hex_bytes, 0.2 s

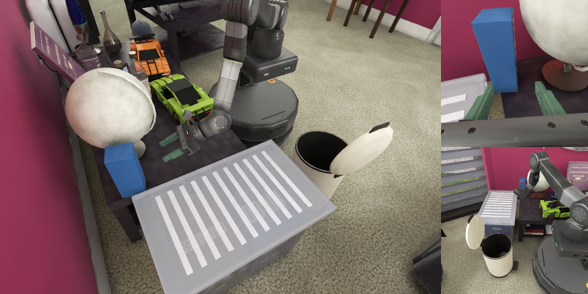R -187 652 585, -87 42 -26, -30 -1 95, 63. Camera 1137, 1 73 68, 100 -2 0

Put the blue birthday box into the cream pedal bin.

92271595082681280D2EA
